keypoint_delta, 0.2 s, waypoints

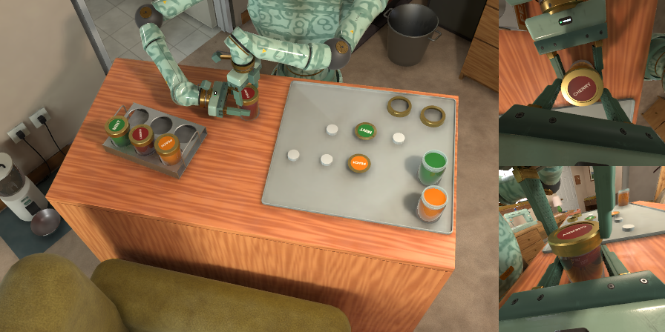R -113 1246 1053, 98 13 -16, -16 0 -99, 66. L -112 1193 1051, -1 100 1, 57 -1 82, 74. Base. Camera 1297, -7 84 55, 100 9 0

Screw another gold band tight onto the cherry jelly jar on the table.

R499500498503502531498500477 L499502500514498513491500487 B500500500
